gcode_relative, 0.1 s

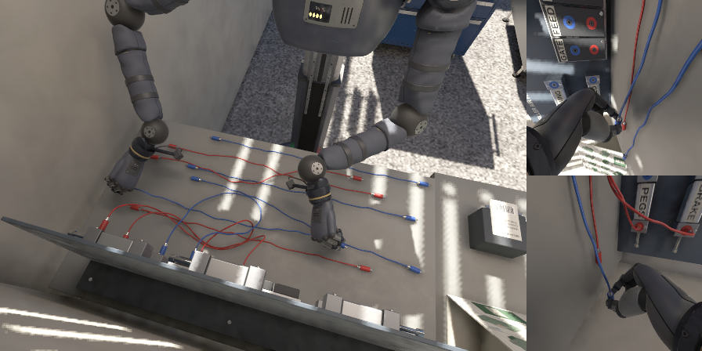R 497 -528 57, 15 -77 -62, 98 21 -3, 2, tips 15 36 125, 16 60 126, 7 45 64, -10 41 57, -22 41 52. L 514 145 49, 17 75 -64, -98 21 0, 1, tips 12 -34 125, 17 -57 127, 6 -44 63, -10 -42 56, -22 -41 51. Base. Camera 780 11 848, -46 -13 -88, -24 97 -1

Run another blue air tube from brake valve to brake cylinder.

T1 G91 G1 X3.0 Y11.0 Z19.3 A-0.7 B0.8 C3.6 S0.3
T1 M100 (thumb) -0.1 -1.3 0.1
T1 M100 (index) -0.9 1.2 0.1
T1 M100 (ring) -0.8 2.1 -1.5
T2 G91 G1 X3.8 Y-10.8 Z4.8 A0.5 B0.3 C-3.7 S0.0
